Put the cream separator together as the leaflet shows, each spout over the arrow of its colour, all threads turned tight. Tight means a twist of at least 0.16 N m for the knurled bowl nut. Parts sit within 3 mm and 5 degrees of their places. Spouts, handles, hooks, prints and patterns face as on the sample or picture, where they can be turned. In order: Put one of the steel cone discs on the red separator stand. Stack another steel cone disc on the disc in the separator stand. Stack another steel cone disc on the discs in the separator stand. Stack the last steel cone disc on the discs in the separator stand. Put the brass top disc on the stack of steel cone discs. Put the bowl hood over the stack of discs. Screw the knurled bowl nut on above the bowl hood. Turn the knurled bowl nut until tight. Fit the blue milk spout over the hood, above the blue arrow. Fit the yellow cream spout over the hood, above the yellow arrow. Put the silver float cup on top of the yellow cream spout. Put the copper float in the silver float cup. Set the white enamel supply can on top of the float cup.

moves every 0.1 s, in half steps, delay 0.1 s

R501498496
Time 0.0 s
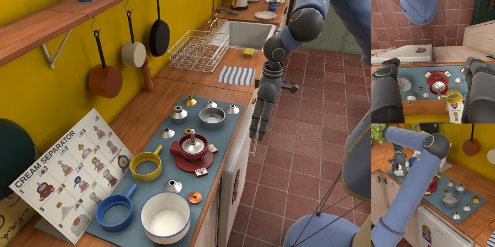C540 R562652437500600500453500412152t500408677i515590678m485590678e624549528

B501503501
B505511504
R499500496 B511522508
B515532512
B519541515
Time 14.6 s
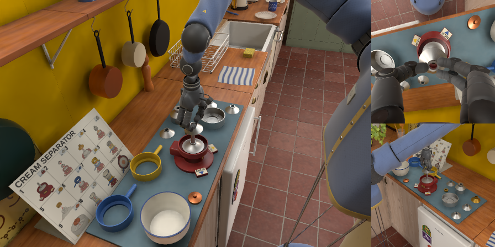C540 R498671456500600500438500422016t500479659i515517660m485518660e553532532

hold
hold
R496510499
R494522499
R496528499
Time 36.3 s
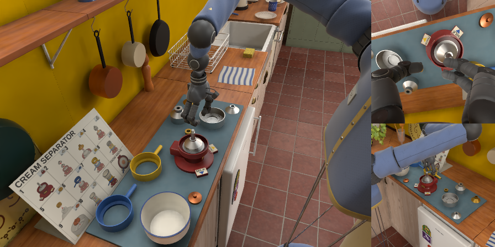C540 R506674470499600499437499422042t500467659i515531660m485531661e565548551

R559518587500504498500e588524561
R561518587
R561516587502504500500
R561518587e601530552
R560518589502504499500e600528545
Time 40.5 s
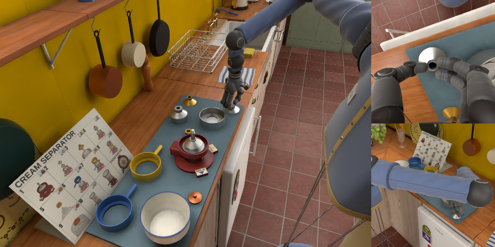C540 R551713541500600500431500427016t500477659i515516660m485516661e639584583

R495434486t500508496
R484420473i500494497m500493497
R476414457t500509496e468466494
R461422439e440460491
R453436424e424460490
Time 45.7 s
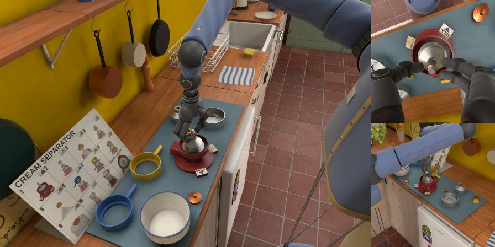C540 R497684456500600500431499427038t500467660i515528660m485528660e549553539

R502442550
R499470578e555488544
R499500595e556504549
R500514601e557514551
R500516601
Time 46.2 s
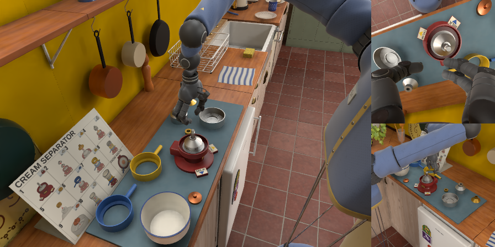C540 R497673472500600499432499427041t500467659i515531660m485531660e562547548

R500514601
R502514599e550518539
R502512601e549514535
R500512601502502500500e548516532
R502514601e548520532
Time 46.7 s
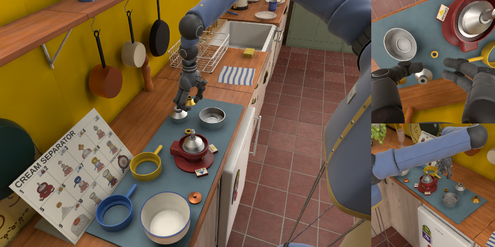C540 R497678500500600499432499427041t500467659i515531660m485531660e577551560

R502514601e541518527
R500514601
R500514601
R502514601e529518517
R502512599e525514514
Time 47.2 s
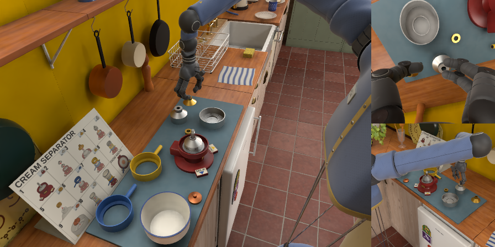C540 R497683528500600499431499428041t500467659i515531660m485531660e589555567

R500512599e524532518
R500520599e525550523
R502536591
R501552581
R499564553
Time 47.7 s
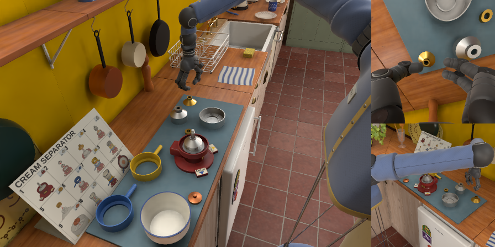C540 R497689555500600498431499428041t500467659i515531660m485531660e596563572

R501568529e492560506
R502556509e491554504
R501538502e493538502
R501516496
R503504497502500500500
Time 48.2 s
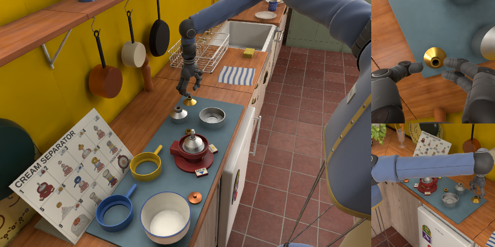C540 R496705564500600499431499428041t500467659i515531660m485531660e595574573

hold
hold
hold
hold
R491492494
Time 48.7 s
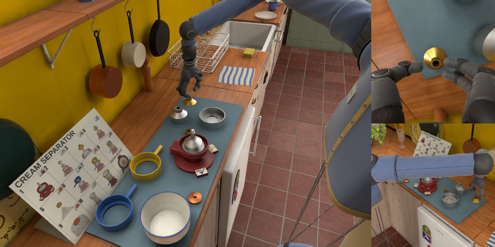C540 R496706564500600500431500428041t500467659i515531660m485531660e595575574

R485488492
R487490493
hold
hold
hold
hold
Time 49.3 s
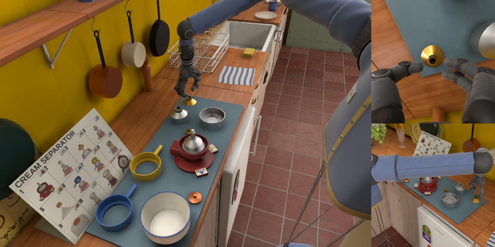C540 R494705564500600500431500428041t500467659i515531660m485531660e593574573

hold
hold
R501494496
hold
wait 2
R502510499502500500500t500507500i500495500m500495500
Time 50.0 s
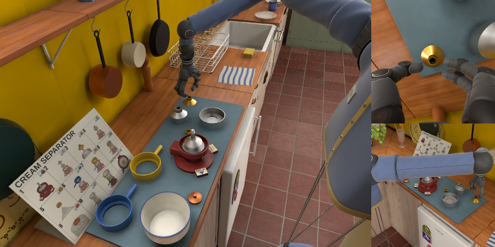C540 R494705563500600500431500428041t500467659i515531660m485531660e593574573

R502522499
R502528499i500495500m500495500
R502524499i500495500m500495500
R505518497t500502500i500495500m500495500
R503510497i500495500m500495500
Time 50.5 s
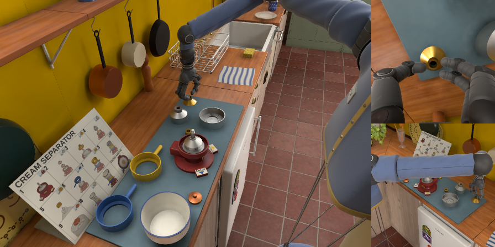C540 R494710564500600500431500428029t500474659i515525660m485525660e592577573

R501502496t500503500i500495500m500495500
R501500496t500503500i500495500m500495500
Rt500504500i500495500m500495500
Rt500504500i500495500m500495500
Rt500499500i500495500m500499500
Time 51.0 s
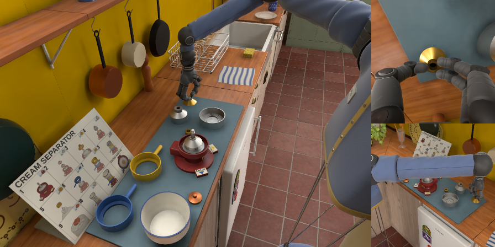C540 R494713564500600500431500428017t500478659i515517660m485518661e592578573

Rt500501499i500499499m500498499
Rt500504497i500497498m500496498
Rt500506497m500496498
Ri500497498
Rt500507497i500495498m500494498
R500494498
R500484498m500494497
R501470496500500498500i500495497e497486497
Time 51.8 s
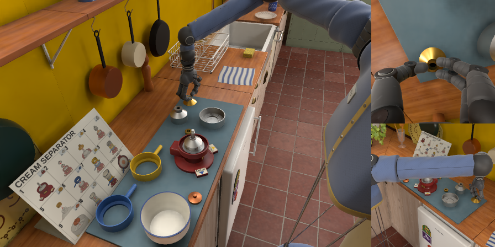C540 R494712564500600500431500428016t500478659i515516661m485517661e592578573

R502450492e495474495
R500430484t500507496
R502414466t500508496
R503410445i500494497m500493497
R503424420t500509495e492468492
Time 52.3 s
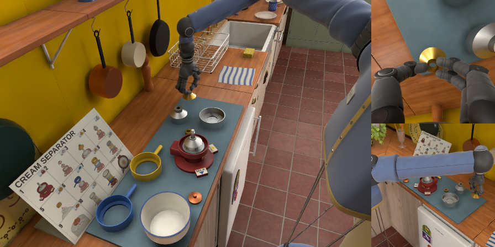C540 R494698560500600501431500428016t500478659i515516660m485517661e594571573

R502440402e486472490
R502454393m500493496e478482488
R502460391e471484485
R504464390e471484485
R504464390498500500500e467484482
